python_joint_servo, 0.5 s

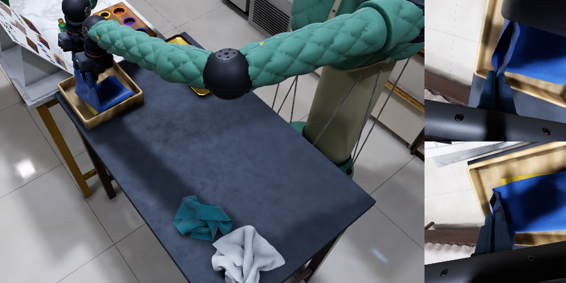R joints 90 58 -102 95 -98 60 123, 873 -398 149, 30 11 -95, -95 -10 -31, 2. L joints 90 -3 -104 71 76 -70 -5, 861 -292 148, 32 -3 -95, -94 -12 -31, 2. Torso joints 723. Base. Camera 992 712 1104, -30 -50 -81, -86 51 0
right.servo_j([1.571, 1.010, -1.787, 1.658, -1.709, 1.045, 2.147])
right.gripper.move(0.002)
left.servo_j([1.574, -0.057, -1.815, 1.234, 1.326, -1.228, -0.081])
left.gripper.move(0.002)
torso.move(0.723)
base.move(0.000, 0.000, 0.000)

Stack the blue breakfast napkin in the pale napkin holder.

right.servo_j([1.534, 1.079, -1.799, 1.765, -1.794, 1.001, 2.210])
right.gripper.move(0.000)
left.servo_j([1.562, -0.049, -1.845, 1.339, 1.269, -1.223, 0.034])
left.gripper.move(0.000)
torso.move(0.729)
